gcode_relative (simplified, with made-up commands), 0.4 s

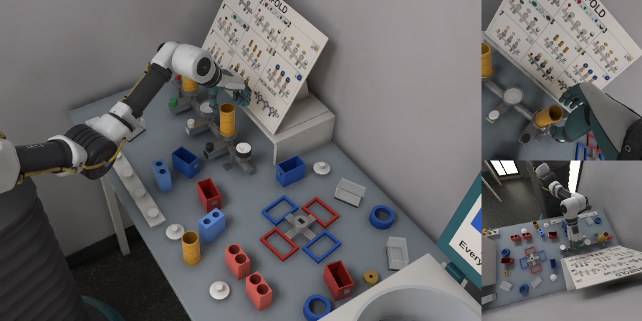R 670 -191 193, 0 0 -100, 98 -20 0, 53, tips 15 13 125, 21 81 126, 4 81 126, -12 81 122, -28 83 110. Base. Camera -158 -914 1186, 52 42 -74, 63 -77 0

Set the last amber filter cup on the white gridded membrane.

G91 G1 X-76.7 Y-37.4 Z7.4 A0.2 B0.0 C-9.1 S52.8
